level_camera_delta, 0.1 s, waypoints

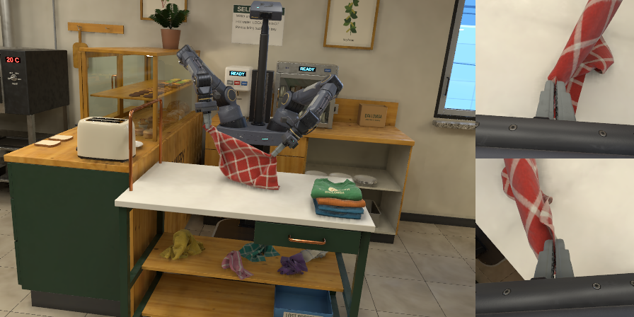R -120 405 2031, 17 98 -13, -62 0 -79, 3. L 202 491 1899, -65 76 1, 1 0 100, 3. Base. Camera 1452, 2 27 96, 100 -6 0

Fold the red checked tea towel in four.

R504490503499497498501 L504476510500501500503 B500500500
